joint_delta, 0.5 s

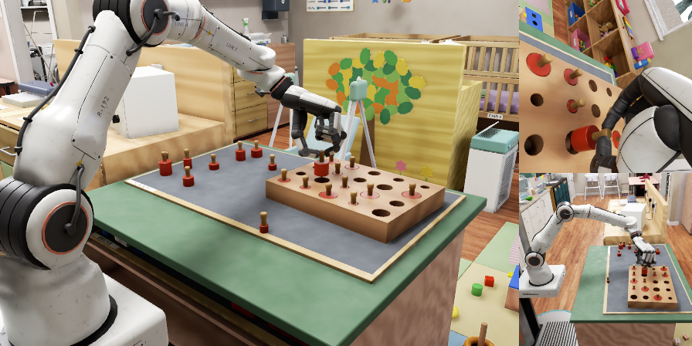R joints -11 34 79 -71 72 48, 755 -34 121, -15 -31 -94, 77 -63 9, 2, tips 25 49 154, 26 80 157, 9 64 88, -14 61 80, -31 60 72. Torso joints 446. Base. Camera -171 -627 494, 70 62 -35, 65 -76 -3

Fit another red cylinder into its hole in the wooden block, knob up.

R502504499494507501498t500507498i501493496r500500500l501500500 B500500500
